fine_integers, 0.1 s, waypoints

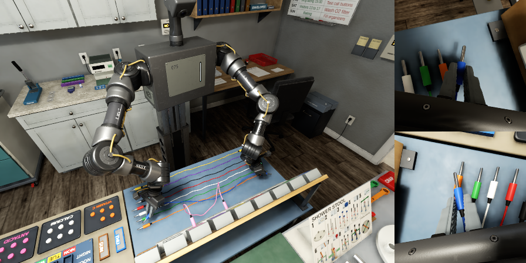R 386 -394 70, 15 -39 -91, -96 -29 -3, 13. L 524 267 46, 29 50 -81, 82 -57 -6, 12. Base. Camera 880 -433 944, -64 42 -64, 55 83 -1
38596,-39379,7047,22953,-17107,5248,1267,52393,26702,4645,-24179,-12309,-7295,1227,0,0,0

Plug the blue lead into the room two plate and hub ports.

34157,-31614,12047,25998,-18011,2905,31,48787,26702,6645,-25060,-11439,-6255,0,-5,0,-1
